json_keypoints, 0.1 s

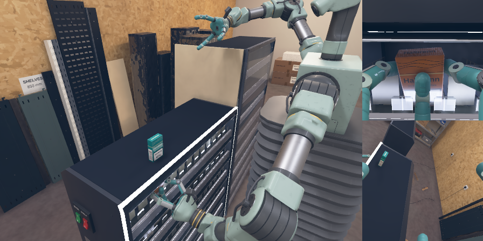R 525 -49 527, 23 93 -29, 97 -21 12, 142, tips 0 -82 147, 71 41 147, -71 41 147. L 430 459 53, 98 -3 22, -14 -86 49, 39, tips 0 36 147, 29 -23 149, 8 5 130. Camera 57 902 616, 48 -76 -45, -85 -53 0
{"right": {"points": [497.2, -160.2, 562.3, 446.3, -32.3, 517.4, 603.8, -65.6, 536.5], "thumb": [0.0, -81.8, 146.7], "index": [70.7, 40.8, 146.7], "middle": [-70.7, 40.8, 146.7]}, "left": {"points": [313.1, 462.4, 27.1, 426.0, 433.4, 67.9, 434.2, 483.9, 39.0], "thumb": [0.0, 35.6, 146.7], "index": [29.2, -23.2, 148.6], "middle": [8.1, 4.6, 130.4]}}

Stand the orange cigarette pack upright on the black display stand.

{"right": {"points": [497.2, -160.8, 562.0, 446.4, -32.8, 517.4, 603.8, -66.2, 536.5]}, "left": {"points": [313.1, 461.7, 3.6, 416.5, 439.1, 64.1, 427.1, 476.7, 44.4], "thumb": [0.0, 28.3, 144.9], "index": [21.4, -12.9, 146.2], "middle": [7.9, 4.5, 130.6]}}
